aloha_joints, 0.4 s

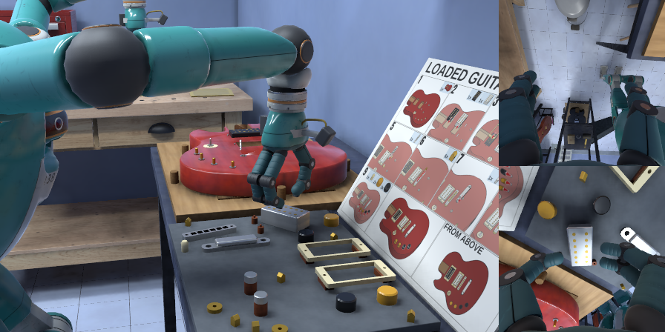R joints 106 84 -73 96 -81 90 -3, 529 -341 894, -1 -1 -100, -77 -64 2, 49, tips 0 -34 130, 12 32 131, -12 32 131. L joints 112 121 -63 121 -63 102 -59, 340 417 1026, 1 0 -100, 0 -100 0, 126, tips 0 75 145, 12 -74 147, -12 -74 147. Torso joints 379. Base. Camera 287 -1158 1209, 21 93 -29, 98 -22 0
[1.958, 2.117, -1.092, 2.107, -1.093, 1.785, -1.034, 1.00, 0.000, 0.075, 0.145, 0.012, -0.074, 0.147, -0.012, -0.074, 0.147, 1.845, 1.469, -1.276, 1.682, -1.413, 1.565, -0.047, 0.38, 0.000, -0.034, 0.130, 0.012, 0.032, 0.131, -0.012, 0.032, 0.131, 0.379, 0.000, 0.000, 0.000]

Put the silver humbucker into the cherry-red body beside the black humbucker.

[1.958, 2.116, -1.092, 2.106, -1.094, 1.785, -1.034, 1.00, 0.000, 0.075, 0.145, 0.012, -0.074, 0.147, -0.012, -0.074, 0.147, 1.830, 1.460, -1.280, 1.679, -1.423, 1.548, -0.045, 0.39, 0.000, -0.034, 0.130, 0.012, 0.032, 0.131, -0.012, 0.032, 0.131, 0.379, 0.000, 0.000, 0.000]
